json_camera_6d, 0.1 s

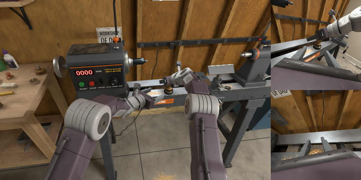R 192 -58 945, -23 2 97, 95 -20 23, 43. L 113 18 809, 62 -23 75, 76 42 -50, 75. Camera 612, 0 -76 -65
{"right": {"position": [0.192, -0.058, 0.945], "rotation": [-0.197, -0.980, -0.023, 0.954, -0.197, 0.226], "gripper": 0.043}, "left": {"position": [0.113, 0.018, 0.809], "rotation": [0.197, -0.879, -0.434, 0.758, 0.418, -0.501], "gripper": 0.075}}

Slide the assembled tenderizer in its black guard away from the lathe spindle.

{"right": {"position": [0.202, -0.060, 0.949], "rotation": [-0.198, -0.980, -0.021, 0.954, -0.198, 0.224], "gripper": 0.033}, "left": {"position": [0.113, 0.018, 0.809], "rotation": [0.198, -0.878, -0.435, 0.757, 0.419, -0.502], "gripper": 0.075}}
